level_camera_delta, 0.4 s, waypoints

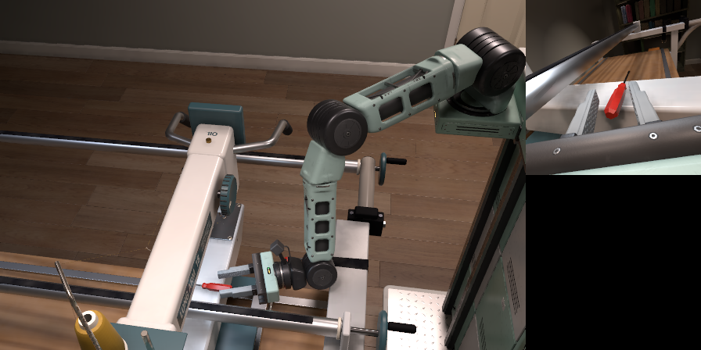R -136 1062 694, -99 3 -14, -14 0 99, 42. Camera 1275, -3 71 70, 100 4 0

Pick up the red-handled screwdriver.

R487510498500500500500
